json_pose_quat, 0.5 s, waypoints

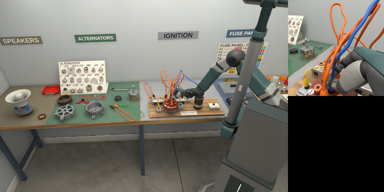R 78 645 998, -41 51 -75, 67 73 13, 1, tips 17 35 124, 17 56 125, 7 44 68. Base. Camera -979 8 1895, 61 53 -58, 65 -76 -2
{"arm": {"position": [0.078, 0.645, 0.998], "rotation": [0.301, -0.316, -0.881, -0.183], "gripper": 0.001, "thumb": [0.017, 0.035, 0.124], "index": [0.017, 0.056, 0.125], "middle": [0.007, 0.044, 0.068]}, "base": [0.000, 0.000, 0.000]}

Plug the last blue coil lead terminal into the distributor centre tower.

{"arm": {"position": [0.076, 0.639, 0.979], "rotation": [0.298, -0.317, -0.883, -0.176], "gripper": 0.000, "thumb": [0.021, 0.074, 0.101], "index": [0.025, 0.018, 0.100], "middle": [0.007, 0.044, 0.064]}}
